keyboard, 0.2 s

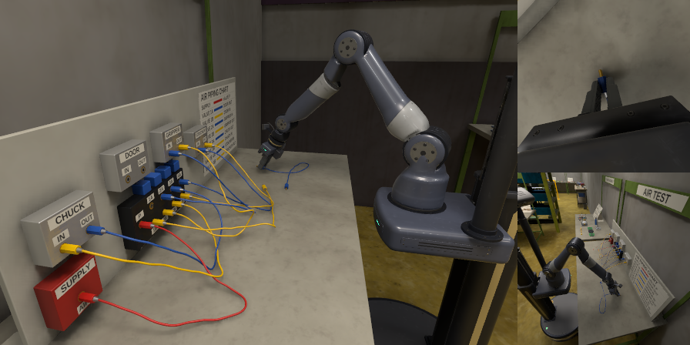R 15 435 1189, -39 87 30, 60 0 80, 13. Base. Camera 458, 0 37 93, 100 0 0

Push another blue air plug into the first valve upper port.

> r22 x13
